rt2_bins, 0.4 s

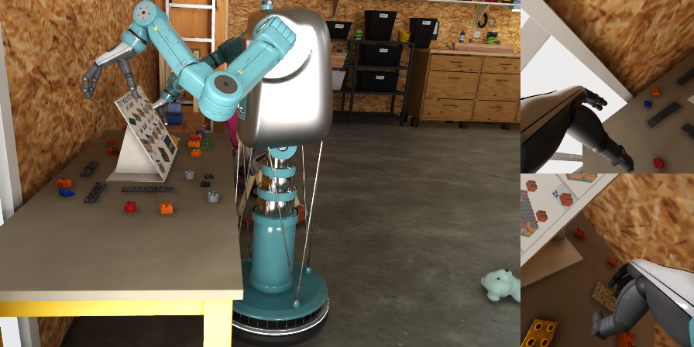R 502 -416 786, -1 1 -100, 98 20 -1, 34, tips 15 13 115, 15 79 114, 6 44 74. L 501 328 1041, 0 0 -100, -100 -8 0, 96, tips 15 12 123, 21 -106 124, 4 -106 125. Base. Camera 222 1543 1223, -10 -95 -31, -100 9 5

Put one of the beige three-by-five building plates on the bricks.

0 166 113 111 127 126 139 159 128 128 126 128 128 128 128 128 128 128 128 128 128 128 128 0 128 128 128 128 128 128 128 128 128 128 128 128
